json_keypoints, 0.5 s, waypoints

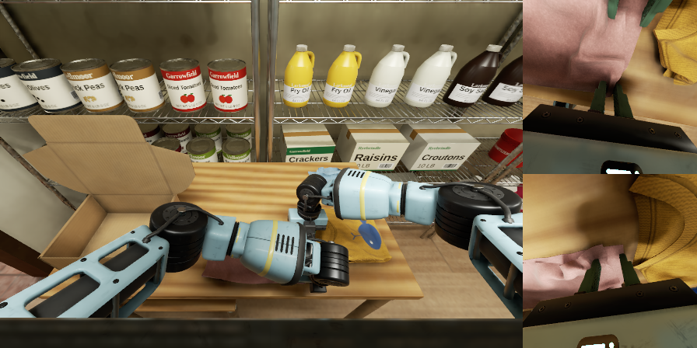R 431 -137 817, -22 2 -97, -1 -100 -2, 34. L 319 -133 815, 21 4 -98, -2 -100 -5, 15. Base. Head 0 44. Camera 105 0 1439, 72 0 -69, 0 -100 0
{"right": {"points": [457.9, -139.2, 933.8, 431.4, -109.9, 817.2, 431.0, -164.2, 816.3]}, "left": {"points": [292.9, -138.6, 931.6, 318.5, -150.8, 813.6, 319.0, -115.8, 815.4]}, "base": [0.0, 0.0, 0.000], "head": [0.001, 0.768]}

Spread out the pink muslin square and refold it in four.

{"right": {"points": [458.2, -138.8, 927.2, 431.6, -109.5, 810.7, 431.3, -163.8, 809.8]}, "left": {"points": [293.7, -137.7, 927.6, 319.1, -149.6, 809.6, 319.6, -114.5, 811.4]}, "base": [-0.1, 0.0, 0.000], "head": [0.001, 0.767]}
